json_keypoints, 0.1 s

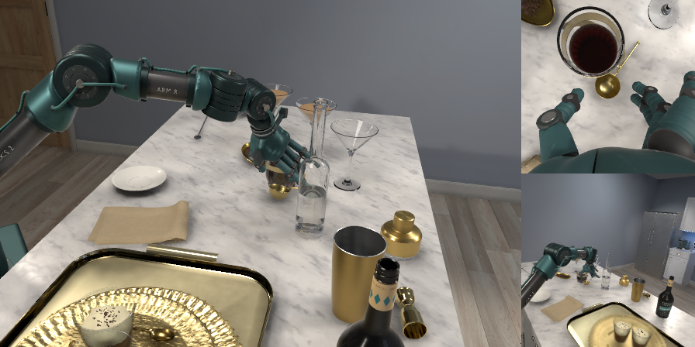R 741 -234 89, 41 15 -90, 47 -88 7, 74, tips 0 -48 145, 35 102 129, 12 45 147, -12 45 147, -35 98 133. Camera 89 -1104 645, 50 73 -46, 83 -55 3
{"arm": {"points": [691.8, -252.2, 196.7, 719.2, -192.5, 85.7, 763.7, -275.4, 92.2], "thumb": [0.0, -47.8, 144.6], "index": [34.5, 102.3, 129.0], "middle": [11.5, 44.7, 146.6], "ring": [-11.5, 44.6, 146.8], "little": [-34.5, 97.7, 133.5]}}

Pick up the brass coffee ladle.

{"arm": {"points": [696.6, -251.2, 185.5, 722.0, -191.5, 74.1, 766.7, -274.5, 79.7], "thumb": [0.0, -47.3, 144.6], "index": [34.5, 102.3, 128.9], "middle": [11.5, 44.6, 146.8], "ring": [-11.5, 44.8, 147.0], "little": [-34.5, 102.5, 128.6]}}
